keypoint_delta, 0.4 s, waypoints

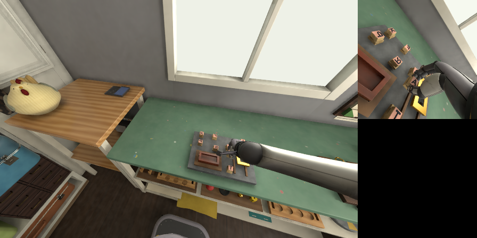R 241 511 275, 0 100 0, 32 0 95, 17, tips 13 25 104, 20 55 105, 5 54 105, -8 34 51. Base. Camera 574, 0 72 70, 100 0 0

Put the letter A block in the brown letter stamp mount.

R499473500506500514496500486t501516495i499492498m500493497r500500498
